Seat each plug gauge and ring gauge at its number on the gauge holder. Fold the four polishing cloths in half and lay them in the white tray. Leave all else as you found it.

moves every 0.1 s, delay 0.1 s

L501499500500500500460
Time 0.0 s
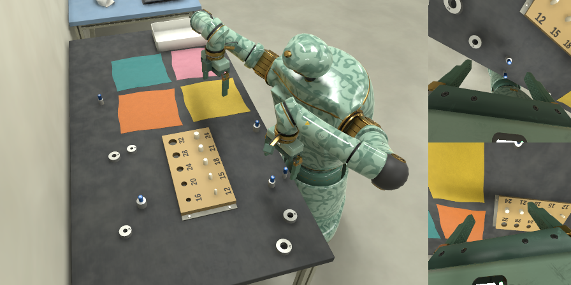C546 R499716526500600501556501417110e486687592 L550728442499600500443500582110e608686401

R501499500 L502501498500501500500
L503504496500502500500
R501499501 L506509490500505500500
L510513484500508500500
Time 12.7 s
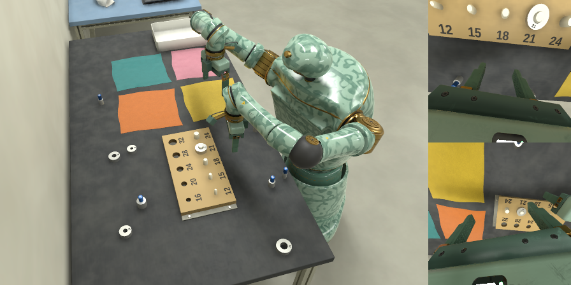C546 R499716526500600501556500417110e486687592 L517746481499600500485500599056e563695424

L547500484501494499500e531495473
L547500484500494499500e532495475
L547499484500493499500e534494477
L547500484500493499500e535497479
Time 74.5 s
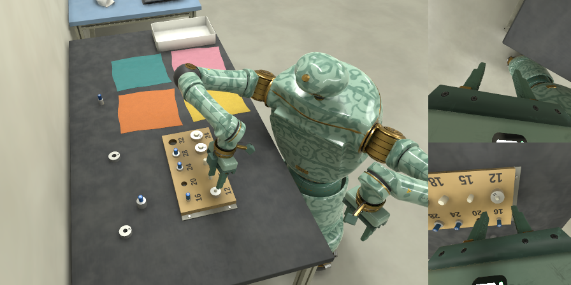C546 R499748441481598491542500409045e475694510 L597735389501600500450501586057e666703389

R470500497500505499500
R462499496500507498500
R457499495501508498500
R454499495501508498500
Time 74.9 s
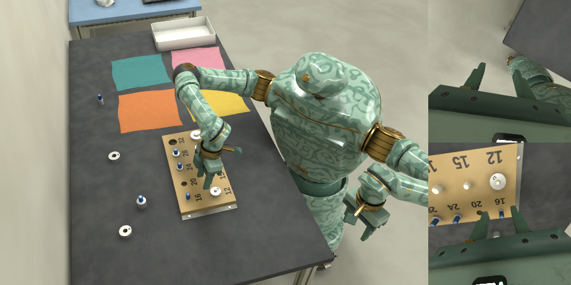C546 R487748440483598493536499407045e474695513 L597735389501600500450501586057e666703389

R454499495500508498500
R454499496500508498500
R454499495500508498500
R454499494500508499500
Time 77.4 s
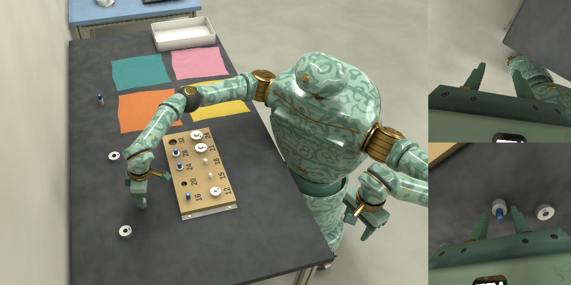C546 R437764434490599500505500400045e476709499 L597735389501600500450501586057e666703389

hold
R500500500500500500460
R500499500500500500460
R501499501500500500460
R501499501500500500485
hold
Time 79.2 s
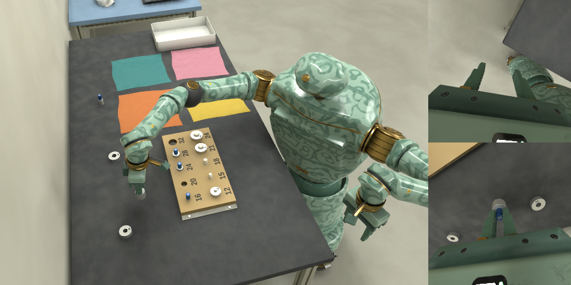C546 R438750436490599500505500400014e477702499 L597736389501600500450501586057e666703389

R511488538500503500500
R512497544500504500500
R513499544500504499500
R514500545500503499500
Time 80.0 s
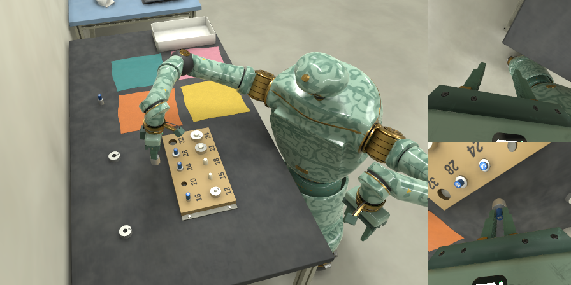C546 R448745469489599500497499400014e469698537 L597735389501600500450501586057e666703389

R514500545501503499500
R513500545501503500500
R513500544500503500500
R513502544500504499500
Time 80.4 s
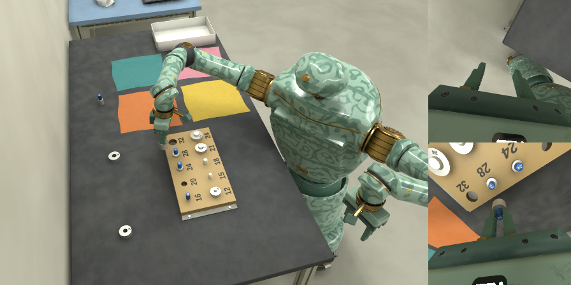C546 R453746487489599501492500400014e470701556 L597735389501600500450501586057e666703389

R513506542501504499500e507526536
R509515531
R505523519501501500500
R503522508
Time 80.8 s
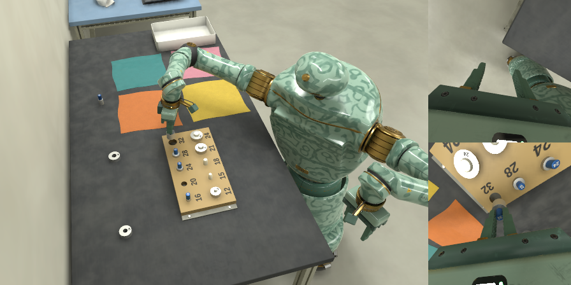C546 R458750502490599501488500401014e474711570 L597735389501600500450501586057e666703389

R502514503
R501506501
hold
hold
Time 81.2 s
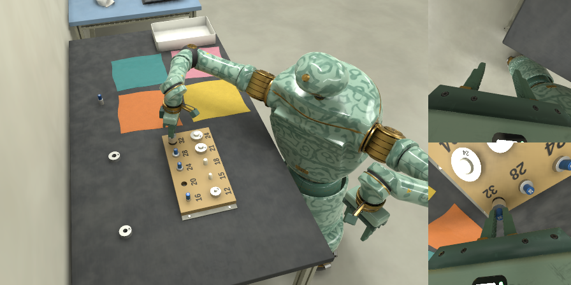C546 R458756503490599502488500401014e475714573 L597735389501600500450501586057e666703389

hold
R500499500
R500500500
R500502501
R500504501
R501504501
R501504500
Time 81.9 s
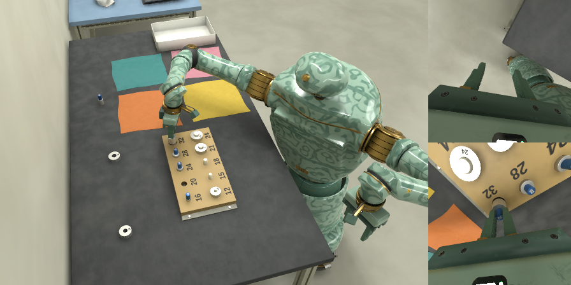C546 R458757503490599501488500401014e475715573 L597735389501600500450501586057e666703389

R500503500
R500504500
R500504501
R501504501
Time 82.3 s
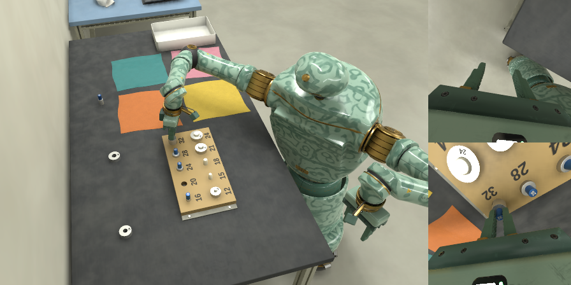C546 R458759503490599501488500401014e475715573 L597735389501600500450501586057e666703389

R501504500
R500504500
R500504500
R500504500
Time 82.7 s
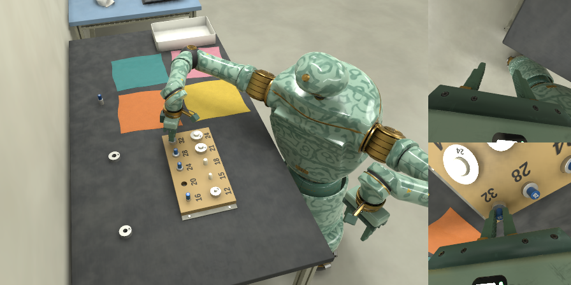C546 R458761503490599501488500401014e475716573 L597735389501600500450501586057e666703389

R500503500
hold
hold
R500499500
hold
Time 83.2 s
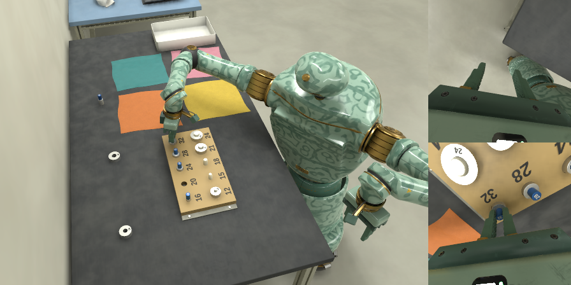C546 R458762503490599501488500401014e475716573 L597735389501600500450501586057e666703389

hold
hold
R500500500500500500528
hold
hold
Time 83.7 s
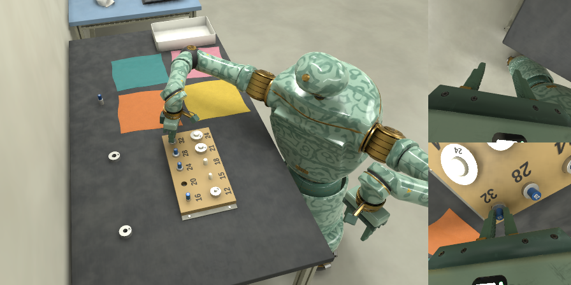C546 R458762503490599502488500401032e475716573 L597735389501600500450501586057e666703389

hold
R501498501
R501494501
R500487501
R498477502
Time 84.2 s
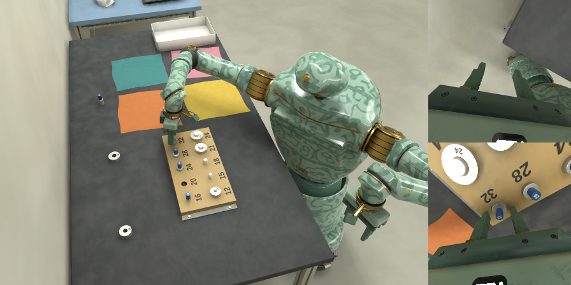C546 R458762503490599502488500401042e475716573 L597735389501600500450501586057e666703389

R493472507500501501500
R482475515500503503500
R472482521501504504500
R466491525502505505500
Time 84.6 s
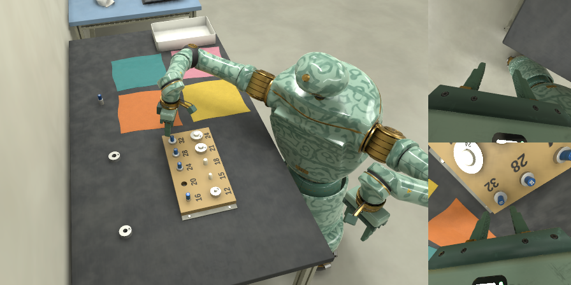C546 R454752506488599502486500401042e475715574 L597735389501600500450501586057e666703389

R463497528502506505500
R461500530502506506500
R462500530502506506500
R462500529503506506500
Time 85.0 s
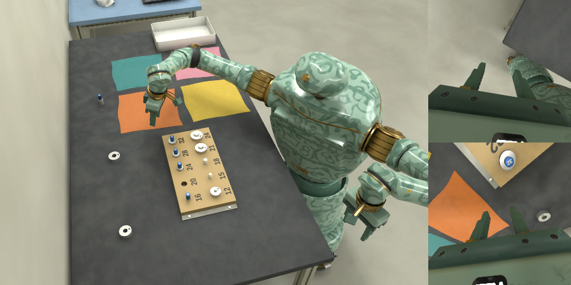C546 R440749517482598505479501402042e477717578 L597735389501600500450501586057e666703389

R461500529503506506500
R461500530502506506500
R461500530502505506500
R461500529502505506500
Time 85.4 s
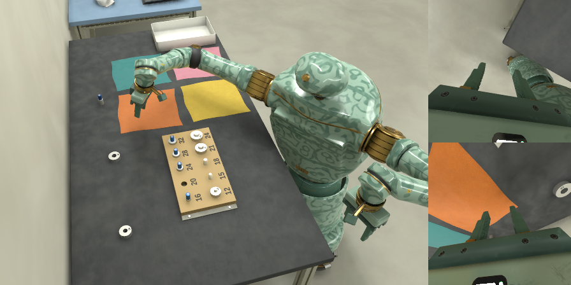C546 R424749529475596510470502405042e478719579 L597735389501600500450501586057e666703389

R462500529502506506500
R462500530502506506500
R462499529502506506500
R462499529503505506500
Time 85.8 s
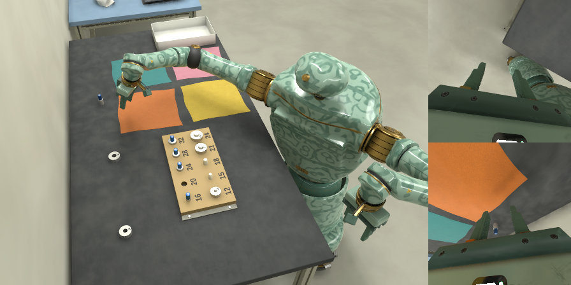C546 R408749542469594514463502407042e478718579 L597735389501600500450501586057e666703389

R461499529503505506500e494492490
R461499529502506507500e493491487
R462499529502506507500e493489484 Le500499501
R462500529502506506500
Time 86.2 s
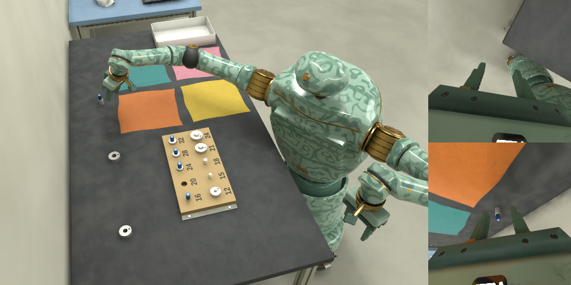C546 R392749554464591520455501411042e475715574 L597735389501600500450501586057e666702389

R464501527502505506500
R470507522502504505500
R479511516502503504500
R489511508
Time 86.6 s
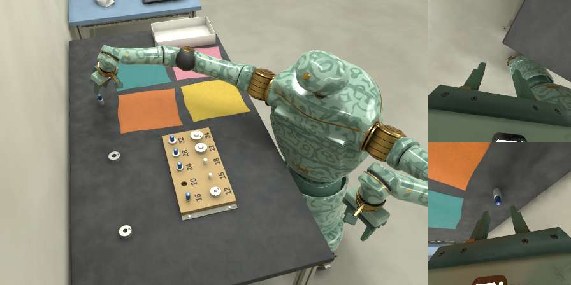C546 R378750565459588525449500414042e471712564 L597735389501600500450501586057e666702389

R496509503
R499505501500500501500
hold
hold
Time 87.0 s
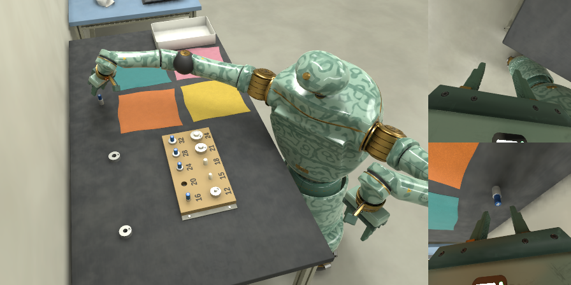C546 R375754567458587526448500415042e470713561 L597735389501600500450501586057e666702389

R501501500
R501504500
R500508501
R500512501
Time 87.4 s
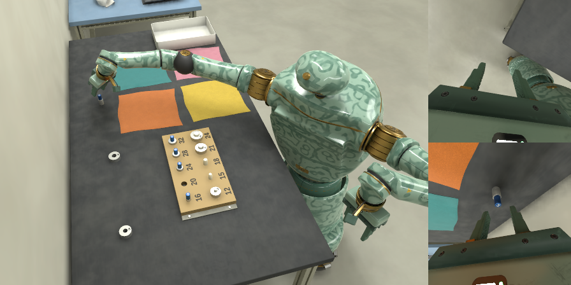C546 R375755567458587526448500415042e470714562 L597735389501600500450501586057e666702389

R500513501
R500513501
R500510501
R500506500
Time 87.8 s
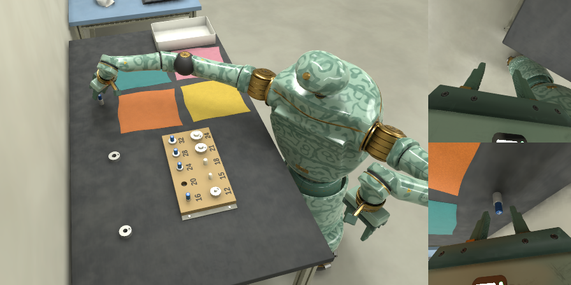C546 R375761567458587526448500415042e470716562 L597735389501600500450501586057e666702389

hold
hold
hold
R501499501500500500460
R501499501500500500460
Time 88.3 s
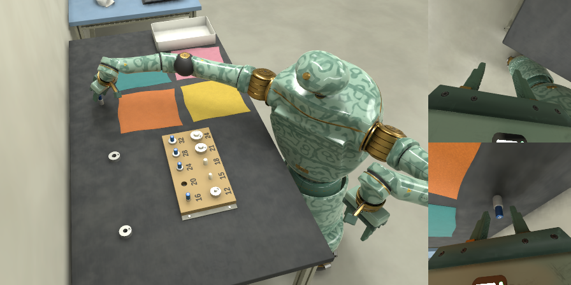C546 R375762567458587526448500415042e470716562 L597735389501600500450501586057e666702389

R501500501500500500470
R500500500
hold
hold
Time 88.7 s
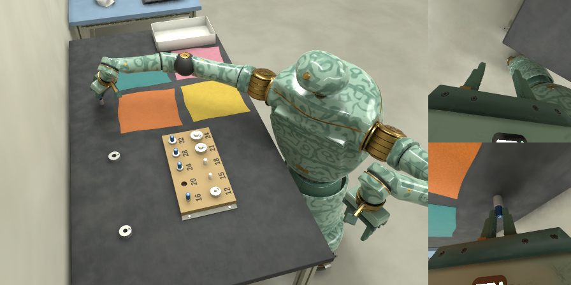C546 R375762567458587526448500415014e470716562 L597735389501600500450501586057e666702389

hold
hold
R500495500
R500489500
R501478501
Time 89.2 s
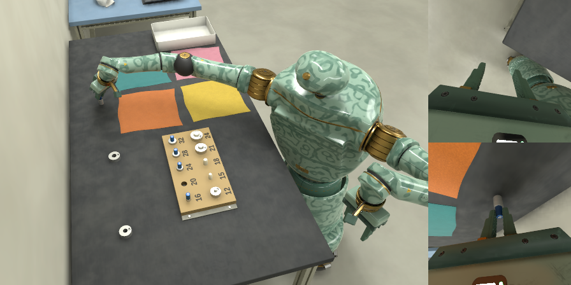C546 R375761567458587526448500415014e470716562 L597735389501600500450501586057e666702389

R502469500
R505462495
R509462489
R517474481500497500500
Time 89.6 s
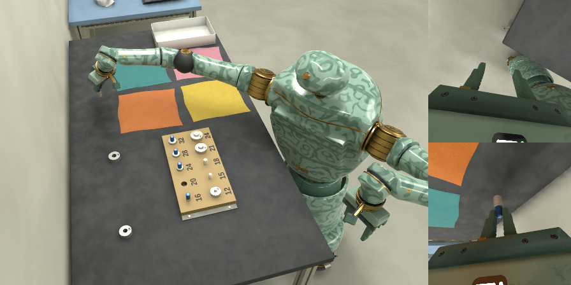C546 R376748566458587526448500415014e470712562 L597735389501600500450501586057e666702389

R525488473500493500500
R529497468500492500500
R531499465500493500500
R532500464500494500500
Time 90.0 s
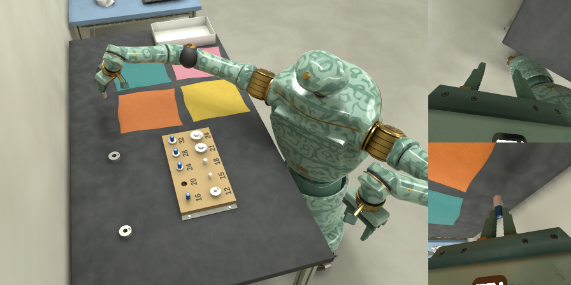C546 R386743554455586523455500411014e474712571 L597735389501600500450501586057e666702389

R532500464499493499500
R531500465499493499500
R531501465500494499500
R531501465500494499500
